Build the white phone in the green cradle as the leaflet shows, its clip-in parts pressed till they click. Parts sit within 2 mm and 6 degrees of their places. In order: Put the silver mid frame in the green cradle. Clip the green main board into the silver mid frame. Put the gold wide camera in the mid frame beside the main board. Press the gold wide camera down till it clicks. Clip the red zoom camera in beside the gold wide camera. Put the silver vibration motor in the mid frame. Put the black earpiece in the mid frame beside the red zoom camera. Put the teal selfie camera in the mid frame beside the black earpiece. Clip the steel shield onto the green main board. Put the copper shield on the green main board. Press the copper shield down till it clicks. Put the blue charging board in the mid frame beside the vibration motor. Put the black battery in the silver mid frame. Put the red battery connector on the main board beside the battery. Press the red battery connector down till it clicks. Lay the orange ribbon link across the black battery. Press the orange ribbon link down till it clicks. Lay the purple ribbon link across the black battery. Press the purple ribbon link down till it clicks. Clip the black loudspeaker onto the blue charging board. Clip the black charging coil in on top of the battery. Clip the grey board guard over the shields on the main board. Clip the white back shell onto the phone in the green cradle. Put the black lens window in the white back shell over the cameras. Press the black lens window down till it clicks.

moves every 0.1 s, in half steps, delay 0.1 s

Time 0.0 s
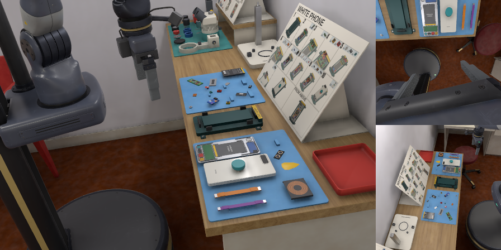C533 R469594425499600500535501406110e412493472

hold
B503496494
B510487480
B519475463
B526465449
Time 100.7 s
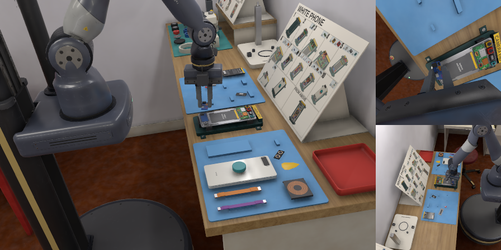C533 R498642481496600497600504495019e468506478

R495518482505476494500
R498514494501488497500
R499506498
hold
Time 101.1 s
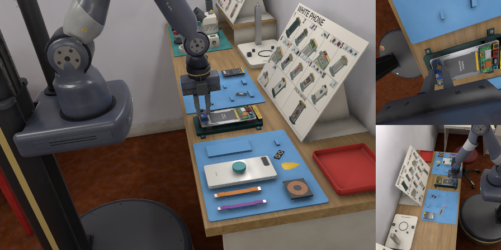C533 R497646478500600500599500511019e470507474

hold
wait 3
R499506498
R498510497502502499500
R499510498
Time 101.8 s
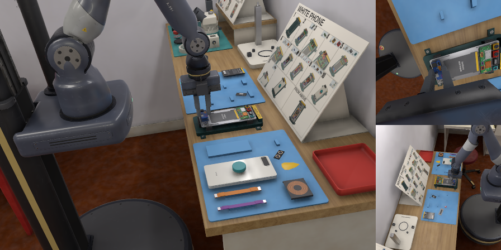C533 R498646478500600500599500511019e470507474

R497506499
R500506500
R499504498
hold
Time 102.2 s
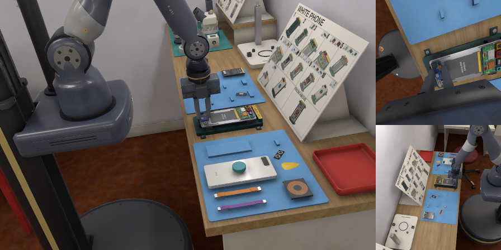C533 R497648478500600500600500510019e472509474

hold
R499500498
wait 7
R499500498500500500505
hold
hold
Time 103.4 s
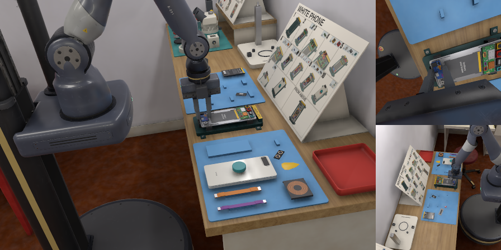C533 R497648477500600500600500510024e472509474

hold
R500496500
R500488500
R501480504
R505472518500508500500
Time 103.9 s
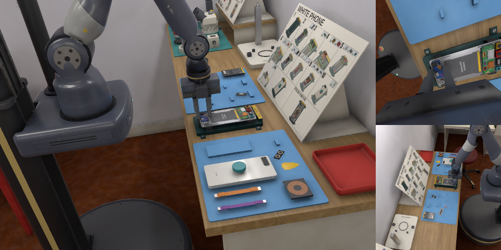C533 R497647478500600500600500510024e471508474

R513468537500518500540
R524476566500534500540
R534486595500548500540
R540494611501552502500
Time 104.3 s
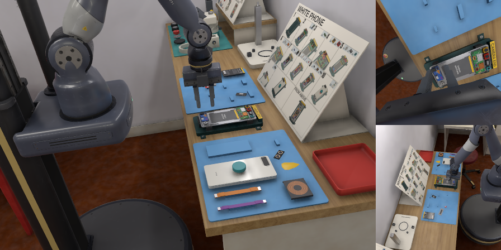C533 R501642486500600500600500496036e467505479

R542498617503554501500
R542498617503554501500
R543498619503554501500
R545500617502554499500
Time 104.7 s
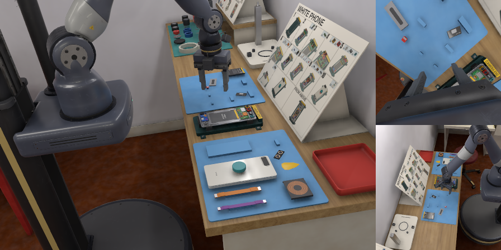C533 R510641511500600500590500457067e469510492

R545500617502552499500
R543498619503554501500
R541498615503554501500
R541504613503554501500
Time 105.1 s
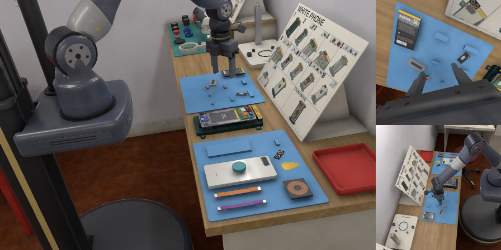C533 R520641537500600499566500425067e472519505

R536510599502552499500
R529522577502554499500
R520532554502552499500
R510530525503536501500
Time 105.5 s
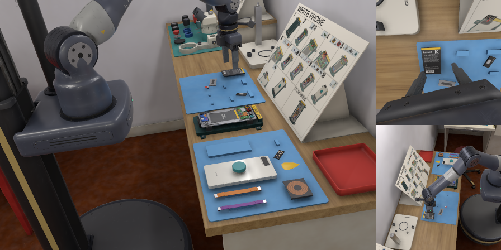C533 R528644559500600499531499405067e476533517

R503522508503520501500
R500514500502510499500
hold
R498502497500500500500
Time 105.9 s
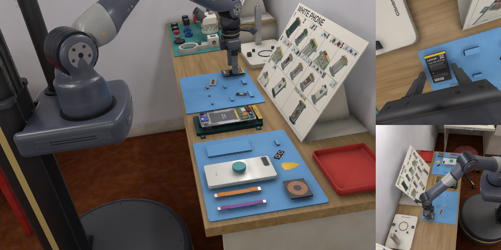C533 R529649563500600500512500401067e478538519

hold
hold
R499498498500500500494
R499502498
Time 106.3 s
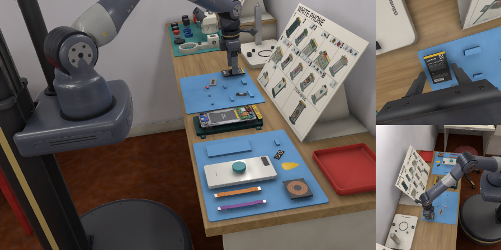C533 R529650562500600500512500401067e478539520

R498510497
R498512497
R499510498
hold
